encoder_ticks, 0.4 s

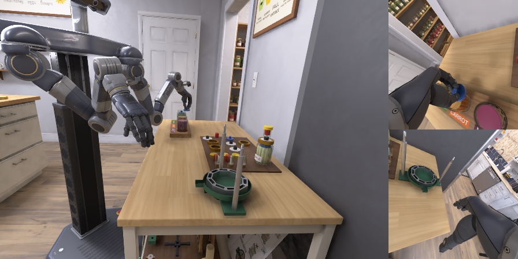R joints -62 47 50 112 -41 -98 -13, 475 -77 209, 0 0 -100, 100 0 0, 96, tips 15 -12 123, 21 106 124, 4 106 125, -13 107 122, -28 104 102. L joints 83 31 -1 112 -1 -105 3, 148 623 186, 0 0 -100, -8 -100 0, 8, tips 15 -36 124, 24 -60 125, 7 -57 125, -10 -43 56, -22 -41 51. Torso joints 593. Base. Camera 927 -436 406, -53 80 -28, 82 56 5
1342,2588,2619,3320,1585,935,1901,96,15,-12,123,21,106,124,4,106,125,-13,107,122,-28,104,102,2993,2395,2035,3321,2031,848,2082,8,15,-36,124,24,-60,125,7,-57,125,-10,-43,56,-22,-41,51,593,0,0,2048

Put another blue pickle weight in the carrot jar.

1343,2588,2619,3319,1585,935,1901,96,15,-12,123,21,106,124,4,106,125,-13,107,122,-28,104,102,3052,2376,2076,3291,2054,897,2016,0,15,-47,121,23,-53,123,5,-51,123,-10,-44,55,-21,-41,52,593,0,0,2048
